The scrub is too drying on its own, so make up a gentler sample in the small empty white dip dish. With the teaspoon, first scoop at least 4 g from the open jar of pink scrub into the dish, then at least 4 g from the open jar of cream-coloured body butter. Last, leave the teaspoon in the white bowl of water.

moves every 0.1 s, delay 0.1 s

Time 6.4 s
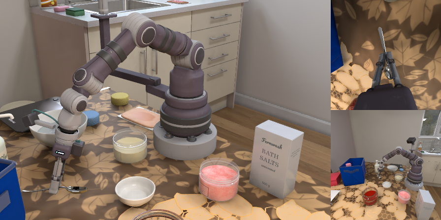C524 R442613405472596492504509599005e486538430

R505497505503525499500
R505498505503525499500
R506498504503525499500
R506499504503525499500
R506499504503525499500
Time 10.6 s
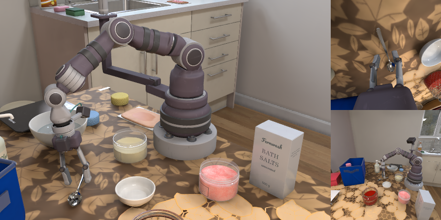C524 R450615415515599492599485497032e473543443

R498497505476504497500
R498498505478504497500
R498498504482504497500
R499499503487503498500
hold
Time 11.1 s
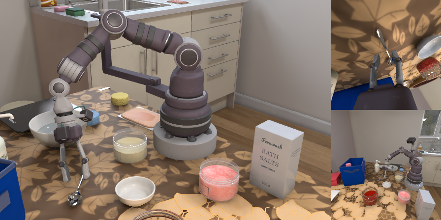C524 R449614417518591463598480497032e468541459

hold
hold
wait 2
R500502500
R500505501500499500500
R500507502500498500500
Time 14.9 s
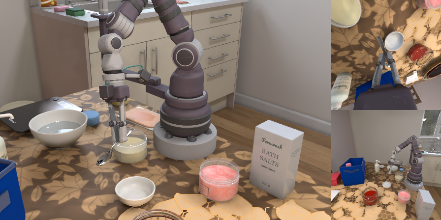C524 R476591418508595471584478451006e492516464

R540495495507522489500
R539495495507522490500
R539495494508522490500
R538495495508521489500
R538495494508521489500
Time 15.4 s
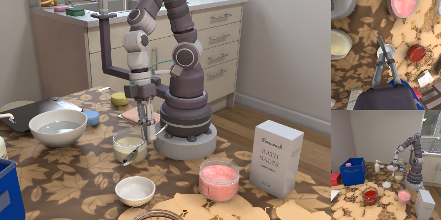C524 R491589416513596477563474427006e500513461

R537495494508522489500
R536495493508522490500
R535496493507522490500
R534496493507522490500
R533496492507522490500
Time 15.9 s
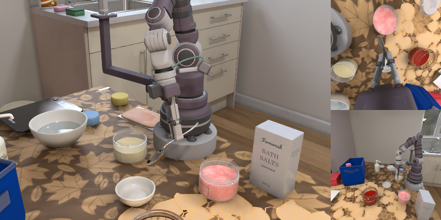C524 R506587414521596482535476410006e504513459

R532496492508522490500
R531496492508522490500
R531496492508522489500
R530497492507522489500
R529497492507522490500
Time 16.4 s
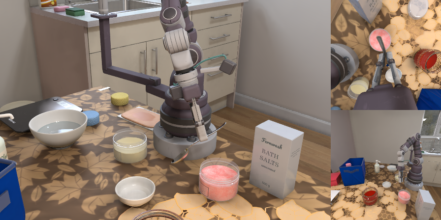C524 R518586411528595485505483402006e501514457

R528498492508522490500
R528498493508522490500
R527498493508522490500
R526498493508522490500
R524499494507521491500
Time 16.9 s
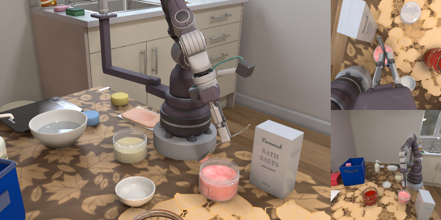C524 R530585408537592485471496404006e497516452

R521499494506519491500
R517499496505515493500
R513499497504511495500
hold
hold
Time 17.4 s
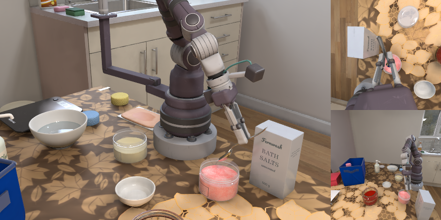C524 R537584406543589483452506412006e496517449

R501500500500501499500
hold
hold
hold
R499505500498500497500
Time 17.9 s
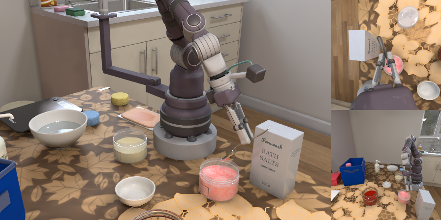C524 R538584406543588483450508414006e495517449

R498509500496500494500
R496515500493500490500
R495520501492500488500
R495524502492500489500
R495526502494501491500
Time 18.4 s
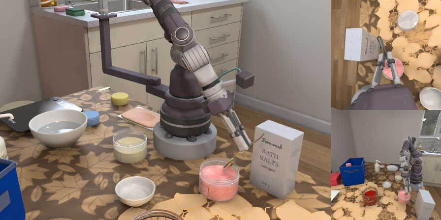C524 R537589406552582477451507413006e491520448

R495525503497500496500
R495522503501500501500
R495518503504500506500
R495514503506500510500
R495511504508500513500
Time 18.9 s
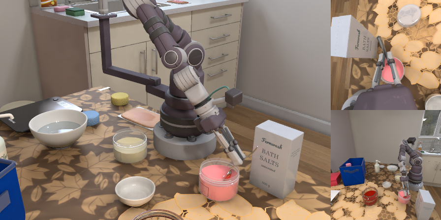C524 R535598407553581476451507413006e486526442

R494509504510500515500
R495507503511500516500
R496505502511500517500
R500503500512500517500
R502500498512500518500
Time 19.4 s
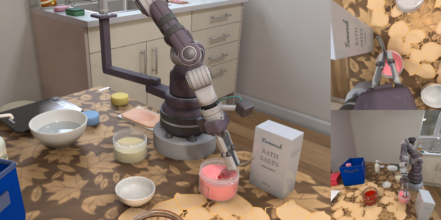C524 R533601408534593489449508414006e493524438

R505497496512500518500
R507493495512501518500
R509488495510501516500
R509482495508501513500
R506476495505500508500
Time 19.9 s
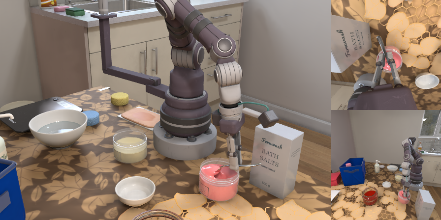C524 R535599407514599502447509416006e502524433

R500473495
R488474494499500499500
R476477493497501494500
R460483492494501491500
R447488492492501488500
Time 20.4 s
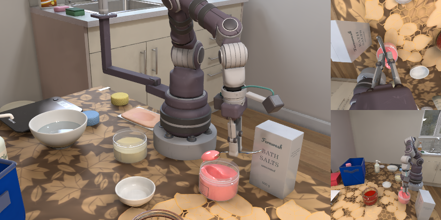C524 R532589404513599503446509416006e504521436

R439493492491501487500
R438495492490502486500
R441497494489502485500
R447498496487502484500
R454500498486501482500
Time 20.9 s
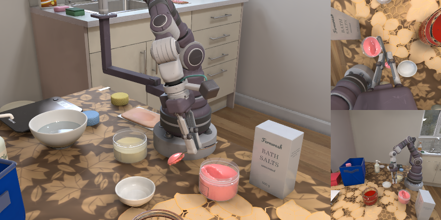C524 R510587401531595491447509416006e492520447

R460501500485501481500
R464502502485501480500
R466503503484501480500
R467504503484501480500
R469505504484501479500
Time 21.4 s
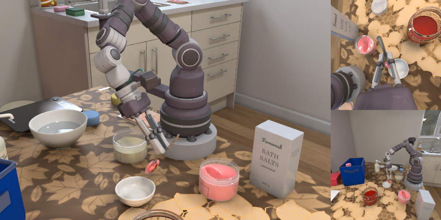C524 R494587401556577471448506415006e477528456

R471506505485501479500
R473506506485500479500
R477507508485500480500
R481507509484500480500
R484508510484500479500
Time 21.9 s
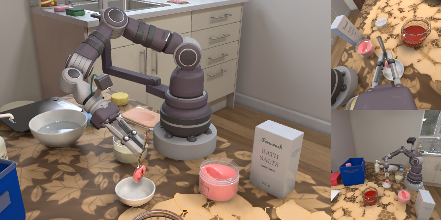C524 R484589403573554459449504414006e469541460

R485508510485500479500
R486508509486500480500
R488508509487500483500
R491507507489500486500
R494505505492500490500
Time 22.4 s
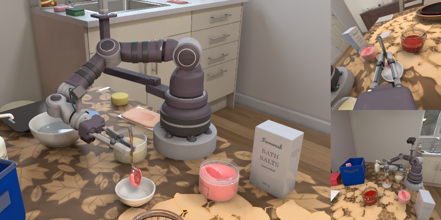C524 R479592407584524451449500414006e465560465

R496503503
R498502502498500497500
hold
hold
hold
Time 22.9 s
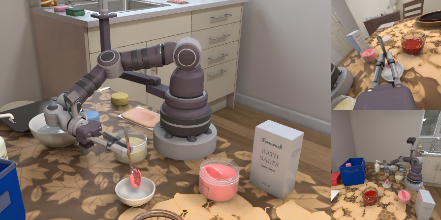C524 R477594408585515450449499414006e465567464

hold
hold
hold
hold
hold
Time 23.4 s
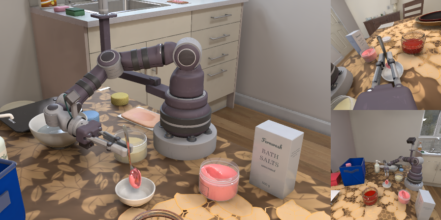C524 R477594408585515450449499414006e465567464

R498504501499500499500
R496508502499500498500
R494513504498500497500
R491516506498500497500
R489516507
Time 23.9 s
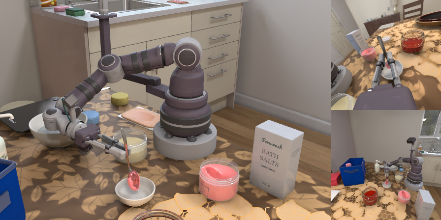C524 R476596409585513449449499414006e466569464

R487513508499500498500
R487509508
R487504507
R488501506
R489498506
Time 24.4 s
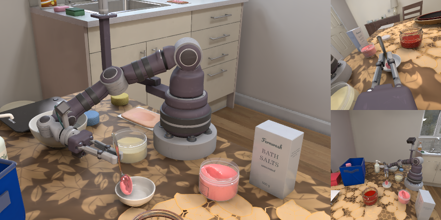C524 R471600412585511449449499414006e468576458

R491497505
R492495504
R494494503500501500500
R495492502
R496492502
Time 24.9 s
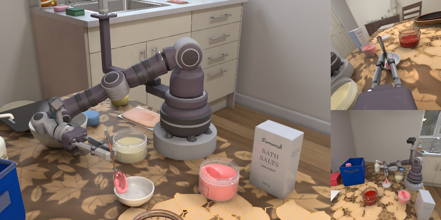C524 R467598413585511449448499414006e469576454

R498491501500499500500
R500492500e495490508
R504492498e494488512
R508494496e493485518
R512496493501500502500e493484521
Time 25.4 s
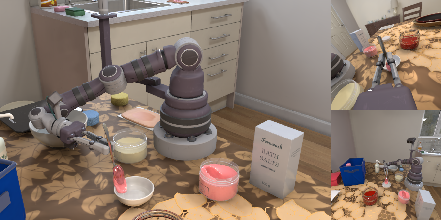C524 R467595413586511449449499414006e468574456

R516496491502500503500
R519495490504500505500
R520492490506500507500
R519488490507500510500
R518486490509500513500
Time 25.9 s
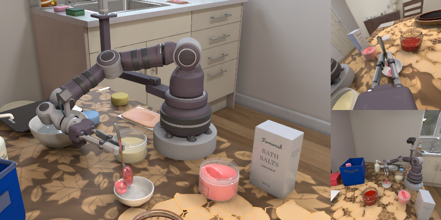C524 R474593410585518450449500414006e465566463

R516485490511500515500
R515486490513500517500
R514488491515500519500
R514490491515500520500
R513492492515500521500
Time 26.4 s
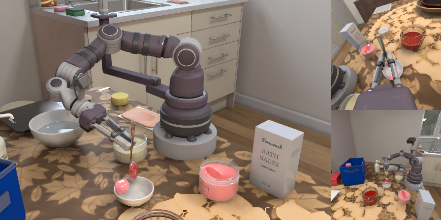C524 R480588406578543455449503414006e465551465

R512493493515501520500
R511494495514502519500
R509495502513505516500
R506496510512509514500
R502497521511514510500
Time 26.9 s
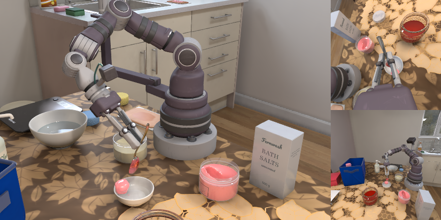C524 R484585404562569464446506416006e471536462

R498498529509517508500
R496499533508519505500e523477530
R496500535507519504500e534469518
R495501537507520504500e544462502
R495500538507521504500e550462490
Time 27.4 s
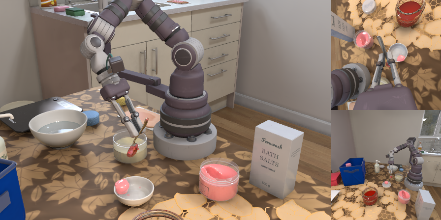C524 R483585415546579460427508432006e479526471

R494498539507522504500e549469485
R493497539506522504500e544477485
R493497538506521504500e537484488
R493498535506520504500
R495499529505516503500
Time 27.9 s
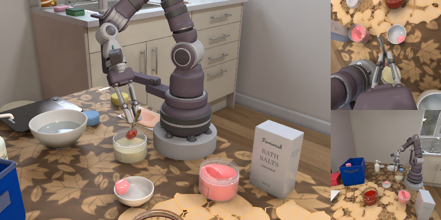C524 R481585430529585457410509456006e497514467

R496499523504512502500
R498499514502507501500
R499500508
R499500503
hold
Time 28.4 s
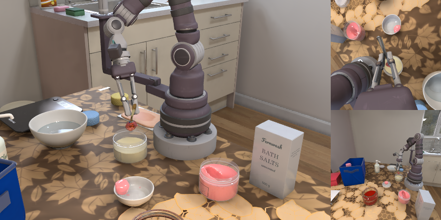C524 R479584438521587456405508469006e503513466

hold
R500500500
hold
hold
hold
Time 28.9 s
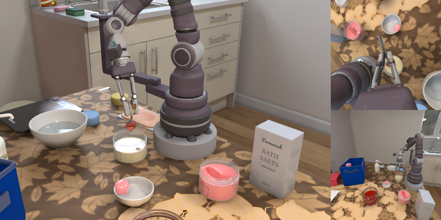C524 R479584438521587456405508469006e503513466

hold
hold
hold
R499504501497500500500
R499510502493501499500
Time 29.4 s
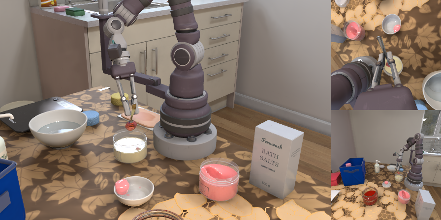C524 R479584438521587456405508469006e503513466

R499517504489501498500
R499522505487501497500
R499526505488500497500e466515514
R499528505491500498500e467516510
R499527505496500499500e472514503
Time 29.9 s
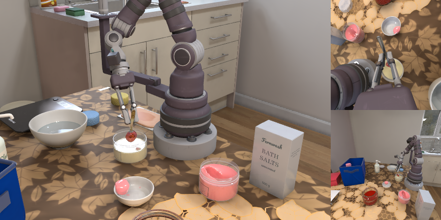C524 R479591439524579444405506469006e495516470

R499524505502500500500e480511497
R499519506507500502500e489505491
R499515506511500503500
R499512507514500504500
R498509507517500504500
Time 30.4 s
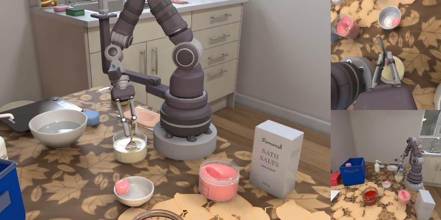C524 R478600441523582448405507469006e487519470

R498507506518500504500
R499505504520500505500
R500504501521500505500
R501501498522500505500
R501498495521500505500
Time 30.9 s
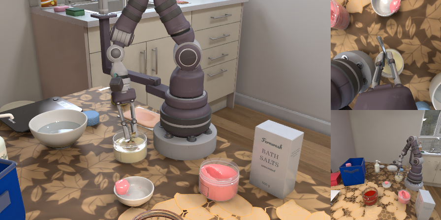C524 R478602443518594470405509471006e491517464

R501494492521500505500
R502489491518500505500
R502484490515500504500
R502477491510500503500
R502473490506499502500
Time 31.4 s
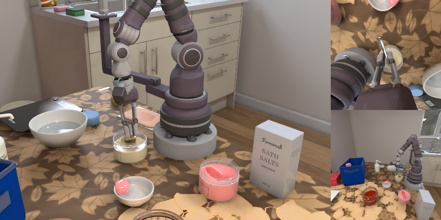C524 R479599440511599495404510473006e497514459

R504472486502497500500
R506474479497494498500
R508479469493491497500
R510484460489488495500
R511490452487485494500
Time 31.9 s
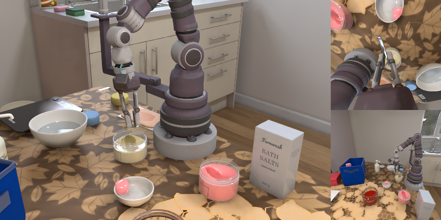C524 R481589432512599495406510467006e503513459

R512494449485483493500
R511496450484483493500
R509497455483484492500
R506498462481487490500
R503499471480489488500
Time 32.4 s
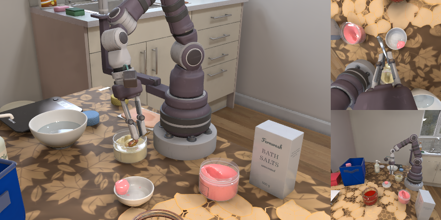C524 R485587413526594478417510445006e496516454

R501501478479492487500
R499502483479493486500
R498503486479493485500
R497503487479494485500
R496504489479495486500
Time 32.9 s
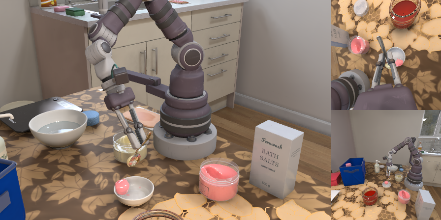C524 R485587405546578458426508434006e484522454

R496505491479498487500
R495505495480502488500
R495505499481506489500
R495504503482512491500
R495504507483516492500
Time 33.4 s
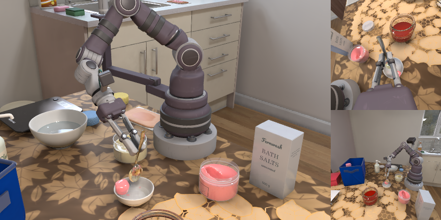C524 R483589403556558441426503433006e476529457

R495504509484518493500
R495505511485519493500
R496505511485520493500
R497506511485520492500
R497505510486519493500
